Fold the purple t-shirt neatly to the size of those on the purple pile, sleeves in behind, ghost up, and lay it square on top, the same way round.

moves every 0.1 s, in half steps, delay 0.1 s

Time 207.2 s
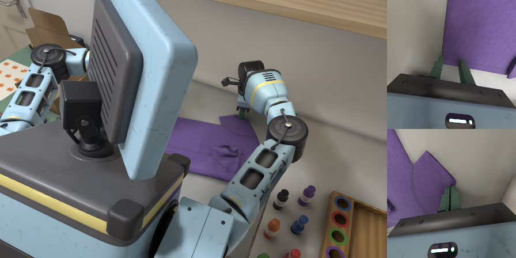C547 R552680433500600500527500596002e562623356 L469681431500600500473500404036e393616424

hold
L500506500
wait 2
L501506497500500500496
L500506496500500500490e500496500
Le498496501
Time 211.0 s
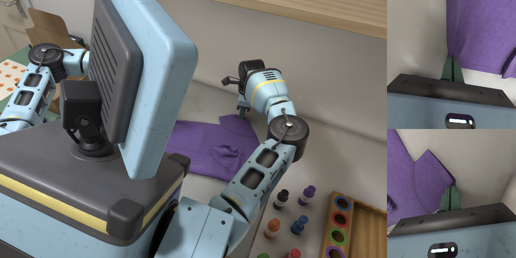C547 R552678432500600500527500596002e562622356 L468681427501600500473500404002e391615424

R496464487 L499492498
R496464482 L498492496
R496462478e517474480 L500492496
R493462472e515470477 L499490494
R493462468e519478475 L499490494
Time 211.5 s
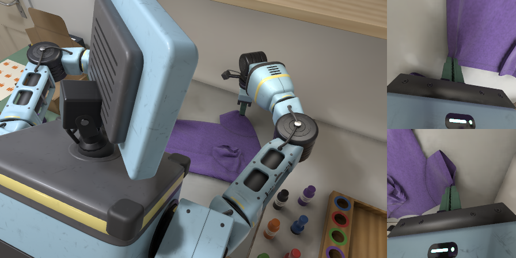C547 R551668428500600500527500596002e565617352 L467679426501600500473500404002e391614423

R490464465e521482474 L497492495e503490496
R490462462500500500500 L496492493
R489462459 L498492492
R489464454 L497492490
R488462453 L497490490
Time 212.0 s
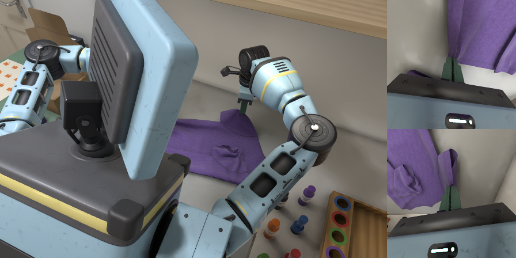C547 R548658418500600500527500596002e570611345 L467676424501600500473500404002e390612423

R486466449 L497492490
R485472443 L497494490
R483480439e522484458 L497496488
R484486436 L497496488
R484496435 L497498488
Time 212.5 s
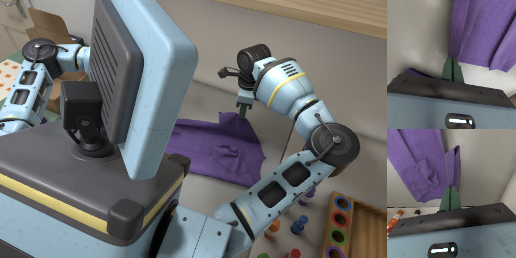C547 R544650403500600501527499596002e576607335 L466674421501600500473500404002e389611423

R483506437 L497502488
R484516441 L497504488
R486520444 L497506488
R487524451e515506468 L497506490
R488526457 L498506492
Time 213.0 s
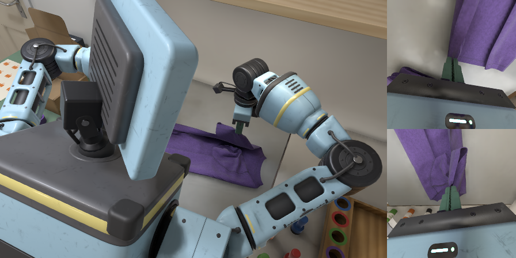C547 R540652387500600500527500596002e582609324 L465675418501600500473501404002e388611423

R490526461 L498504492498500501500
R491526464 L498506492
R491526469 L499506494
R490524471 L497506495
R494522474 L498504496
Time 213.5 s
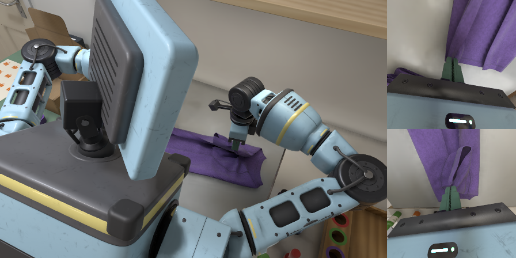C547 R537659377500600500527500596002e585611317 L465676416500600500473500404002e388612423

R495522476 L498504496
R495522480 L500504496
R494520483 L498504496
R497512490 L499502498
hold
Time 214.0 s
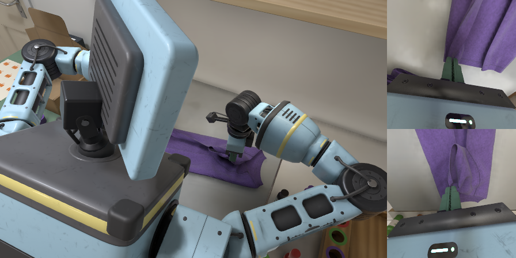C547 R535665371500600500527500596002e587614314 L464677415500600500473500404002e388612423

hold
hold
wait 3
R497508495 L500502500
R497516490 L499504498
R497524488 L499504498
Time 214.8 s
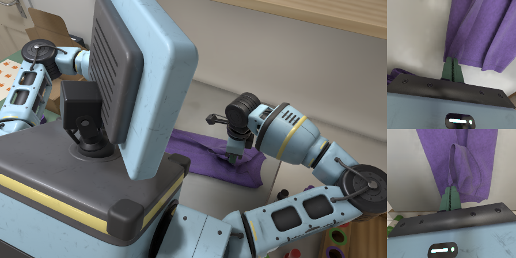C547 R535666370500600500527500596002e587615314 L464677415500600500473500404002e388612423

R497526488e505506491 L499504498
R497528490e502504495 L499506498
R498526492 L499506498
R498524496 L499504498
R499518498 L499504498
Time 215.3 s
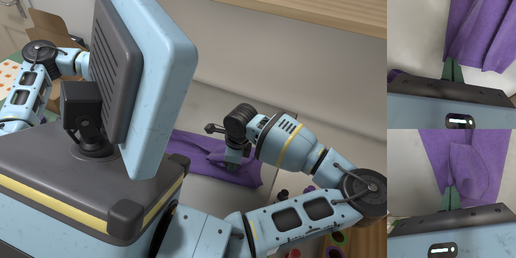C547 R534673367500600500527500596002e588617312 L464679415500600500473500404002e388613423

R499510498 L500502500
hold
hold
hold
R500500496500500500510 L500502496500500500510
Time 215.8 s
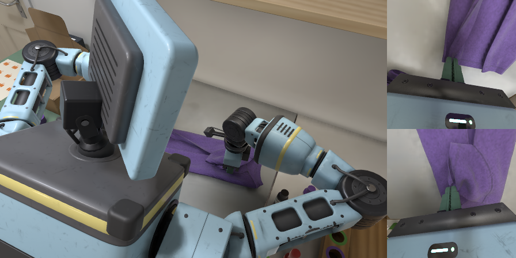C547 R534676367500600500527500596002e588618312 L464679414500600500473500404002e388613423

R498500492500500500516 L498502492500500500515
R498500492 L497500490
R498498492500500500508 L498498492500500500509
R498500492 L498500492
R497500490 L497500490
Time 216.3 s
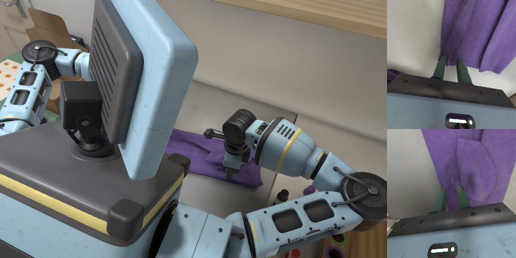C547 R534675365500600500527500596026e588618311 L464679413500600500473500404026e388613423

R497498488 L497500488
R497496488 L496498487
R497496490 L495498485
R497496490 L494498483
R497496488 L497500484
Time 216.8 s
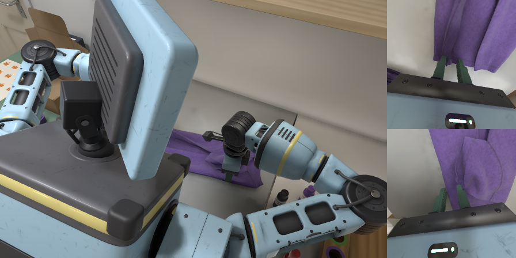C547 R533675362500600500527500596026e589618310 L462679409500600500473500404026e388613423

R497494488 L497500486
R498484492 L497494488
R498472496 L496486493
R496462502 L497474495
R495458504 L500464496e501472493
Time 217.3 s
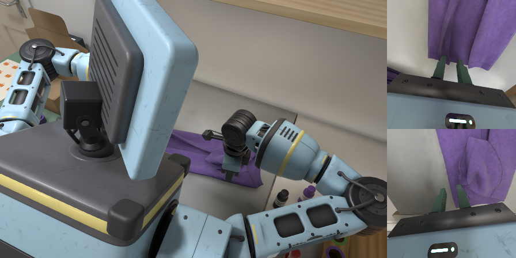C547 R532670360500600500527500596026e589617308 L462677406500600500473500404026e387612423

R494454510 L500454496e498470492
R493454512 L498448496e494472492
R492460515 L499450498
R494468514 L500454500
R495482509 L500472500
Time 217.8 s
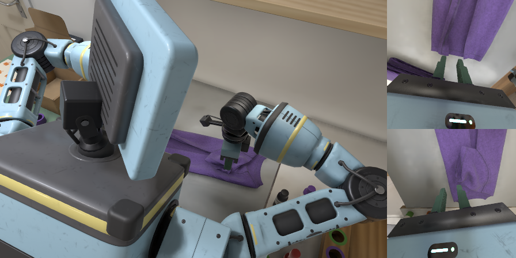C547 R530659363500600500527500596026e587612311 L461664405500600500473500404026e386605421

hold
R500500500
hold
R497500499500502500500e497490499
R484500503500506500500 L504500503500494500500
R468500507500512500503 L505500506500488500500
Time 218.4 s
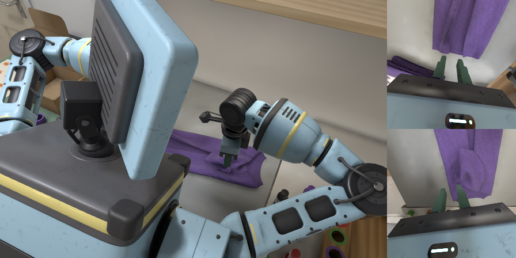C547 R530657364500600500527500596026e586610312 L461662405500600500473500404026e386603420

R457500512500516500500 L504502509500484500500
R453502512500518500500 L504502509500480500503
R448502512500520500500 L504500509500478500500
R446502513500522500500 L506500508500478500500
R443502515501524502500e468476549 L506502508500476500500
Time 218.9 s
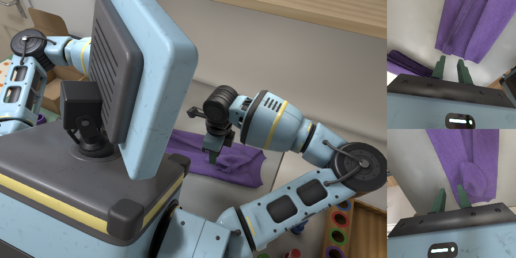C547 R519657367500600500541500591029e582606323 L463662407500600500489500401029e387603420

R441502516501526502503 L507504510500474500500
R438504515500528500500 L505502511500474500500
R436506516500528500504 L505502511500472500504
R438506515500528500500 L507504510500470500500
R438508515501530502500e453480545 L507506510500470500500e508492498
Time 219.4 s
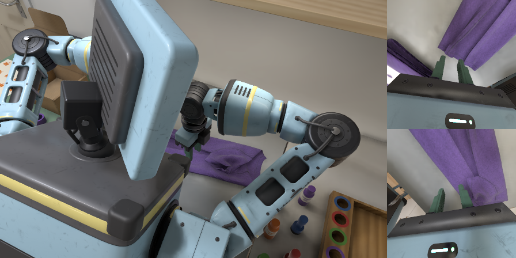C547 R503658371501600500562500578034e571600338 L464663410500600500513500401033e388603420

R441508516501532502500 L507506510500468500500
R441508516500532500503 L506506508500468500504
R443510515500532500500 L506508508500468500500
R444512514501534502500 L506510508500468500500
R448514512501534502500e452488530 L506510508500468500500
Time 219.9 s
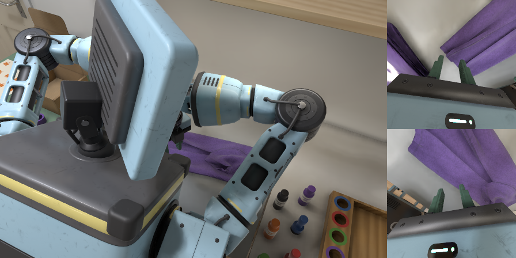C547 R486661375501600500582500557037e558596350 L466664412500600500541500409037e390602420

R451514513500532500504e451486528 L505510506500466500503
R454516511500532500500 L505510506500466500500
R457516512500532500500 L505510506500468500500
R461516510501532502500 L504512505500468500500
R465516510501532502503 L504512503500468500503
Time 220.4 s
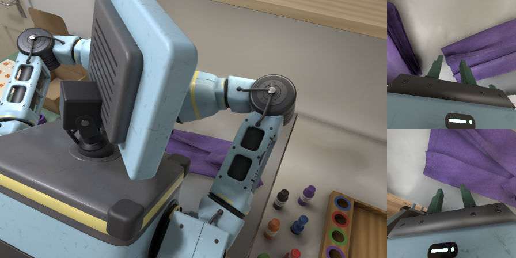C547 R473665379501600500596500528041e545593358 L468667414500600499567500426040e392602420

R469518509500530500500 L504514503500470500500
R472518507500528500500 L504514503500472500500
R477516507500526500500e471496510 L502512504500474500500
R478516506500526500503e473496509 L503512501500474500503e505494497
R480516505500524500500e478498509 L503512501500476500500
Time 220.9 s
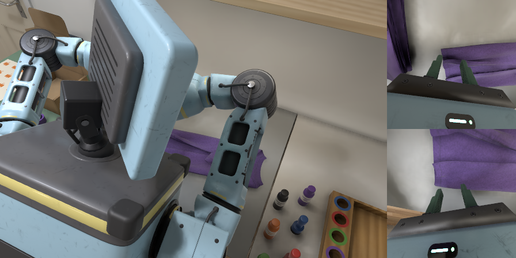C547 R465669381500600500600500501044e536593362 L469671415500600500585500447043e393603420

R485516505501522502500 L503510501501478502500
R488516503500522500500 L500512500500478500500
R490516503500520500500 L500512500500480500500
R490512503500516500500 L500508500500484500500
R493510504500514500500 L502506499500486500500
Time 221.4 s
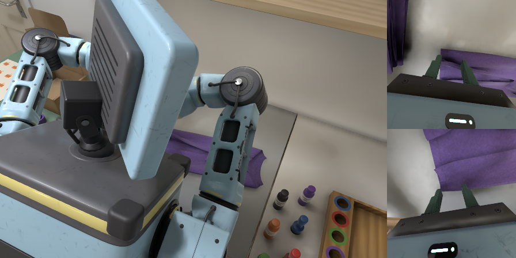C547 R461674383500600500598500480047e531593365 L469674415500600500594500467046e394602420

R496506502 L502504499
hold
R500500500500500500500
hold
R500502500 L500502500
R504506498 L501508502
R507512496 L499514503500498500500
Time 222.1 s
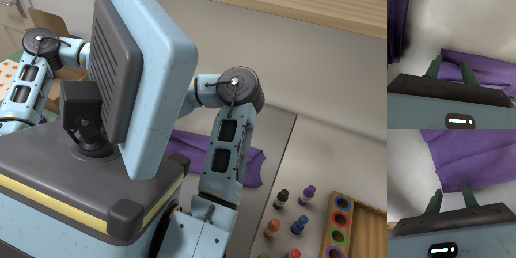C547 R460675383500600500596500473047e530594365 L469675415500600500596500473046e394602420

R508514498 L499516503
R506514499 L501514502500500500500
R504510498 L501510502
L500504500
hold
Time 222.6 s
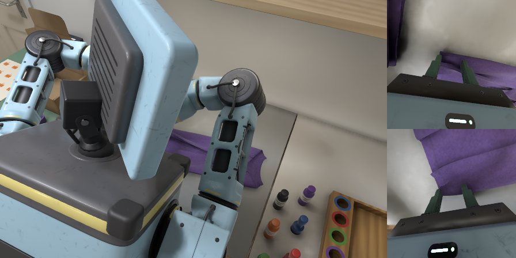C547 R462678383500600500596500473047e531595366 L469678415500600500596500473046e395604421

hold
hold
R500504500 L500506500
R500510500 L500512500
R500514500 L500514500
R500512500 L500512500
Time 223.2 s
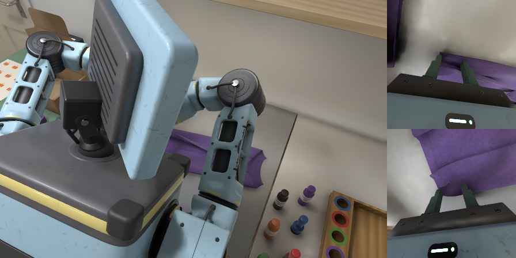C547 R462680382500600500596500473047e531596366 L469680415500600500596500473046e395605421

R500508500 L500508500
hold
R500508500
hold
R500508500500500500497 L500506500500500500497
R502508499 L503506501500500500497
R504508500500500500494 L504504500500500500494
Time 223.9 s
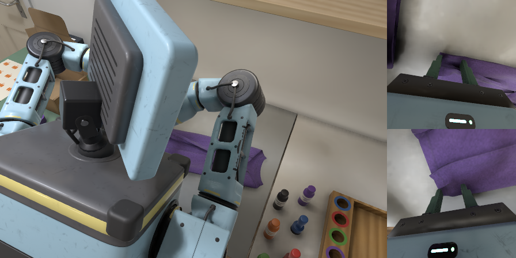C547 R462680383500600500596500473044e531596366 L469681415500600500596500473044e395605421

R506508499 L506504499
R508508498498500501495 L506504499500500500496
R508508498e504500498 L506504499
R506508499500500500495e499496498 L506504499500500500495
R508508498 L508504498
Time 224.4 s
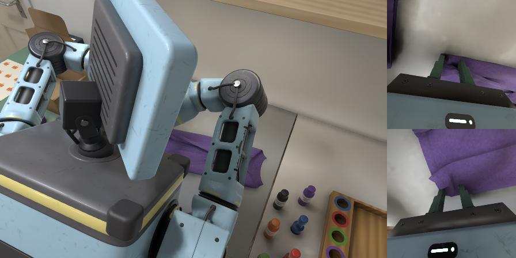C547 R463680382500600500596500473031e532596365 L470681415500600500596500473030e396605421

R508508498500500500495 L506504499500500500496
R508508498 L505504497
R506508499499500498495 L505504497499500498495
R508508498 L506504499
R508508498498500501496 L506504499500500500496
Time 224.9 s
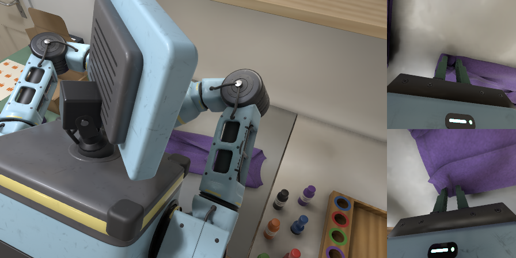C547 R464680382500600501596500473021e533595365 L472681415500600500596500473021e398605421

R508508498
R508508498500500500494 L506504499498500501495
R508508498 L508504498
R508508498499500498496 L505504497500500500497
R510508497 L506504499
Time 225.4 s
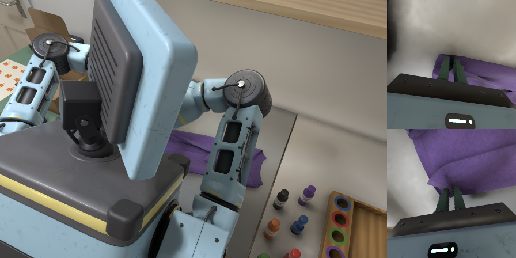C547 R465680382500600501596501473009e534595364 L473681414500600500596500473008e399606421

R510508497499500498497 L506504499500500500497
hold
R508508498499500498503 L504504498500500500504
R505508497497500499495 L504504498500500500495
R505508497
